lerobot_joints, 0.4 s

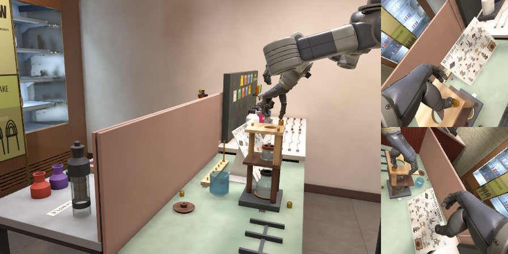R joints 87 78 -77 110 95 -71 -20, 415 -298 474, 0 0 -100, 76 65 0, 51, tips 16 13 125, 24 79 125, 7 80 125, -10 40 66, -22 39 59. L joints 23 74 -104 115 34 -72 74, 382 -23 352, -2 0 -100, -88 48 1, 49, tips 14 -15 123, 24 -79 125, 7 -80 125, -10 -40 66, -22 -39 59. Torso joints 761. Base. Camera 263 1254 559, 35 -91 -21, -93 -36 1
{"right_j1.pos": 86.6, "right_j2.pos": 77.7, "right_j3.pos": -76.6, "right_j4.pos": 110.0, "right_j5.pos": 94.9, "right_j6.pos": -71.4, "right_j7.pos": -19.6, "right_grip.pos": 53, "right_thumb_x.pos": 15.7, "right_thumb_y.pos": 13.3, "right_thumb_z.pos": 124.7, "right_index_x.pos": 24.0, "right_index_y.pos": 79.4, "right_index_z.pos": 125.0, "right_middle_x.pos": 6.7, "right_middle_y.pos": 79.7, "right_middle_z.pos": 125.2, "right_ring_x.pos": -9.9, "right_ring_y.pos": 40.4, "right_ring_z.pos": 65.7, "right_little_x.pos": -21.7, "right_little_y.pos": 39.1, "right_little_z.pos": 59.2, "left_j1.pos": 23.3, "left_j2.pos": 73.5, "left_j3.pos": -104.2, "left_j4.pos": 115.2, "left_j5.pos": 34.4, "left_j6.pos": -71.5, "left_j7.pos": 73.8, "left_grip.pos": 51, "left_thumb_x.pos": 14.2, "left_thumb_y.pos": -15.4, "left_thumb_z.pos": 123.3, "left_index_x.pos": 24.2, "left_index_y.pos": -79.3, "left_index_z.pos": 124.8, "left_middle_x.pos": 6.8, "left_middle_y.pos": -79.7, "left_middle_z.pos": 124.9, "left_ring_x.pos": -9.8, "left_ring_y.pos": -40.4, "left_ring_z.pos": 65.9, "left_little_x.pos": -21.6, "left_little_y.pos": -38.9, "left_little_z.pos": 59.4, "t1.pos": 760.9, "forward.pos": 0.0, "left.pos": 0.0, "turn_left.pos": 0.0}

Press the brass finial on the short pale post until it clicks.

{"right_j1.pos": 86.9, "right_j2.pos": 77.8, "right_j3.pos": -76.4, "right_j4.pos": 110.4, "right_j5.pos": 95.1, "right_j6.pos": -71.5, "right_j7.pos": -19.4, "right_grip.pos": 53, "right_thumb_x.pos": 15.6, "right_thumb_y.pos": 13.3, "right_thumb_z.pos": 124.7, "right_index_x.pos": 24.0, "right_index_y.pos": 79.5, "right_index_z.pos": 125.0, "right_middle_x.pos": 6.7, "right_middle_y.pos": 79.6, "right_middle_z.pos": 125.2, "right_ring_x.pos": -9.9, "right_ring_y.pos": 40.4, "right_ring_z.pos": 65.8, "right_little_x.pos": -21.1, "right_little_y.pos": 39.0, "right_little_z.pos": 58.4, "left_j1.pos": 23.6, "left_j2.pos": 74.8, "left_j3.pos": -103.9, "left_j4.pos": 117.9, "left_j5.pos": 34.3, "left_j6.pos": -73.4, "left_j7.pos": 75.4, "left_grip.pos": 54, "left_thumb_x.pos": 15.2, "left_thumb_y.pos": -12.4, "left_thumb_z.pos": 125.3, "left_index_x.pos": 24.2, "left_index_y.pos": -79.4, "left_index_z.pos": 124.8, "left_middle_x.pos": 6.8, "left_middle_y.pos": -79.7, "left_middle_z.pos": 124.9, "left_ring_x.pos": -9.8, "left_ring_y.pos": -40.4, "left_ring_z.pos": 66.1, "left_little_x.pos": -20.5, "left_little_y.pos": -38.8, "left_little_z.pos": 59.5, "t1.pos": 760.4, "forward.pos": 0.0, "left.pos": 0.0, "turn_left.pos": 0.0}
